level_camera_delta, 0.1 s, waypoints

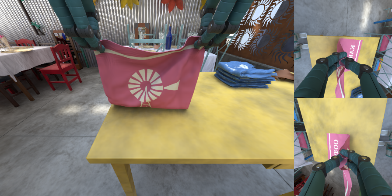R 122 20 241, -2 93 36, 0 36 -93, 0, tips 0 -5 145, 12 2 147, -12 1 147. L -112 25 239, -1 94 35, 0 -35 94, 0, tips 0 2 144, 12 2 145, -12 -4 147. Base. Head 0 35. Camera 1059, 0 57 82, 100 0 0

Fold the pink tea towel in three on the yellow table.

R499522478503500500500t500524485i500480488m500480488 L500522478503500500500t500478486i500516491m500522488 B500500500 E500497
